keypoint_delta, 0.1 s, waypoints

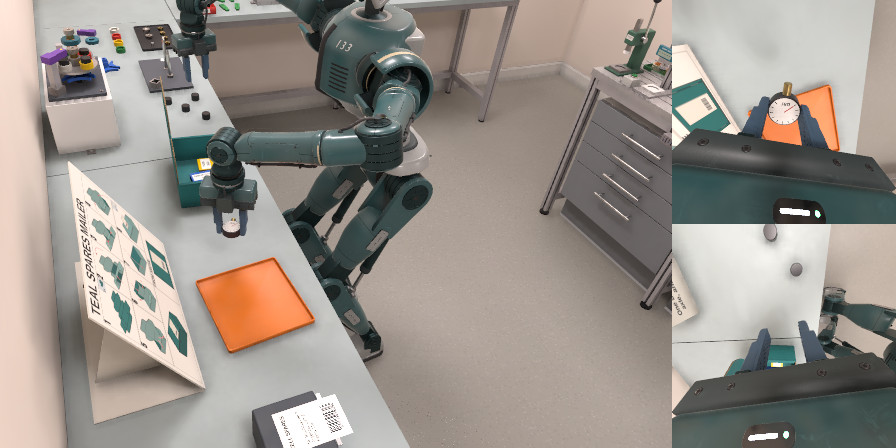R -341 734 1504, 0 100 0, 83 0 55, 40. L -165 809 934, 1 100 0, 100 -1 -7, 40. Base. Camera 915, 5 64 77, 100 -8 0

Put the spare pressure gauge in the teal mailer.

R501501500498499500497500501 L489497552491500498510500502 B500500500
